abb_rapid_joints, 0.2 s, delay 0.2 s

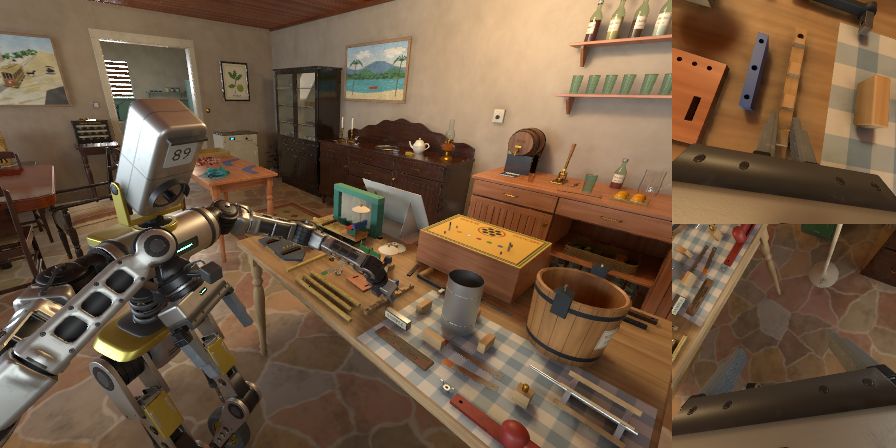R joints 86 52 -52 128 -100 103 57, 417 -179 319, 53 11 -84, 21 -98 0, 110. L joints 57 47 -64 63 -143 74 82, 570 488 18, 25 48 -84, 89 -46 0, 17. Torso joints 379. Base. Camera 743 -503 729, -34 86 -39, 92 38 2
T_ROB_R: MoveAbsJ [86.3,51.9,-52.5,127.8,-100.1,102.9,57.1], vmax, fine, tool0;
T_ROB_R: g_MoveTo 110.0;
T_ROB_L: MoveAbsJ [57.4,47.2,-63.8,62.7,-142.6,74.3,82.1], vmax, fine, tool0;
T_ROB_L: g_MoveTo 17.3;
Set_torso [379.1];
Set_base [0.0,0.0,0.0];

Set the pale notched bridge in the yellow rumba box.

T_ROB_L: MoveAbsJ [58.9,49.1,-63.2,66.8,-141.7,77.7,81.6], vmax, fine, tool0;
T_ROB_L: g_MoveTo 0.0;
Set_base [0.1,0.0,0.0];
